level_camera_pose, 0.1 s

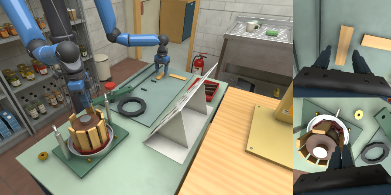R -254 446 559, 9 100 -3, 0 3 100, 9. L 99 576 1073, 0 100 0, 84 0 -54, 58. Base. Camera 1420, -1 60 80, 100 1 0
R437612390509600497500503600009 L525644518500600500584500446058 B500500500

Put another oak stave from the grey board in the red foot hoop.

R437612390509600497500503600006 L525645518
